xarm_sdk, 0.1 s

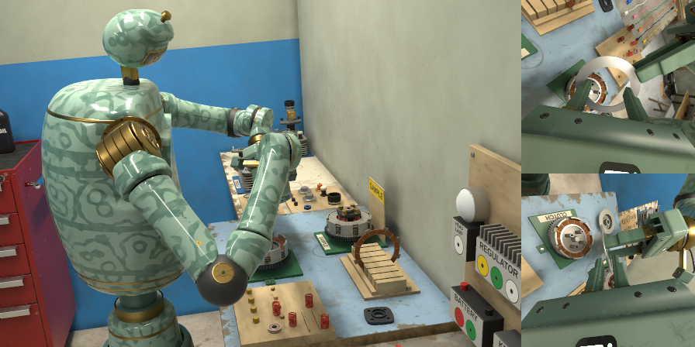R 358 -89 1069, 1 76 -64, 1 64 77, 16. L 357 -37 1034, -1 -65 -76, -70 -54 46, 57. Base. Camera 186 -1340 1519, 11 94 -31, 99 -14 -7
right.set_servo_cartesian([358.1, -88.9, 1068.6, 130.1, 0.1, 179.3])
right.set_gripper_position(126)
left.set_servo_cartesian([357.4, -36.5, 1034.3, 148.6, -27.0, -37.3])
left.set_gripper_position(443)
base.move(0.0, 0.0, 0.0)

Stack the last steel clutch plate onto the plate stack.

right.set_servo_cartesian([360.3, -105.8, 1081.3, 130.7, -0.9, 178.3])
left.set_servo_cartesian([357.0, -36.2, 1032.1, 149.1, -25.4, -36.5])
left.set_gripper_position(460)
base.move(0.1, 0.0, 0.0)
